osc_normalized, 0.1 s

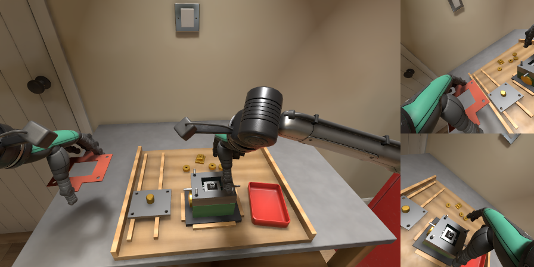R 477 -93 157, 0 0 -100, 100 1 0, 96, tips 15 -10 124, 24 104 125, 6 104 125, -10 40 66, -21 39 59. L 466 201 178, 9 -20 -98, -99 12 -11, 96, tips 16 16 121, 21 -100 126, 4 -115 123, -12 -113 119, -28 -100 105. Base. Camera 152 -8 484, 82 -8 -57, -9 -100 1

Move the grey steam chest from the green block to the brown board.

[-0.003, 0.038, -0.009, 0.000, 0.000, 0.000, -1.00, 0.000, 0.000, 0.000, 0.000, 0.000, 0.000, 0.000, 0.000, 0.000, 0.000, 0.000, 0.000, 0.000, 0.000, 0.000, 0.000, 0.000, 0.000, 0.000, 0.000, 0.000, -0.95, 0.000, 0.000, 0.000, 0.000, 0.000, 0.000, 0.000, 0.000, 0.000, 0.000, 0.000, 0.000, 0.000, 0.000, 0.000, 0.000, 0.000, 0.000]
